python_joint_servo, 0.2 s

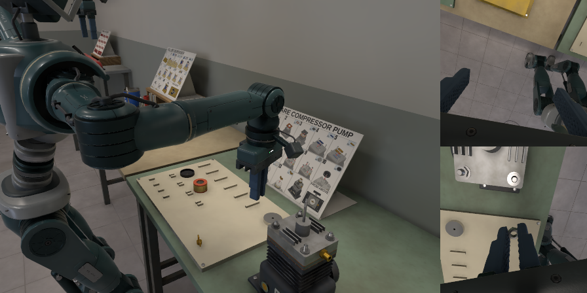R joints 76 98 -76 101 -87 90 -101, 329 -537 236, -1 1 -100, -97 -25 1, 12. L joints 20 136 2 105 139 -100 12, 283 396 512, 0 0 -100, 0 -100 0, 110. Torso joints 433. Base. Camera -95 -960 605, 55 73 -40, 80 -60 0
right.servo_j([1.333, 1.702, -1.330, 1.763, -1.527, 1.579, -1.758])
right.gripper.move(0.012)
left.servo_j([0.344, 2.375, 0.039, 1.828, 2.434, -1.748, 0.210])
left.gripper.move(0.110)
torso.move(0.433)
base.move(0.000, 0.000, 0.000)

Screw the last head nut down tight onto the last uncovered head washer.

right.servo_j([1.406, 1.692, -1.348, 1.574, -1.550, 1.642, -2.103])
right.gripper.move(0.000)
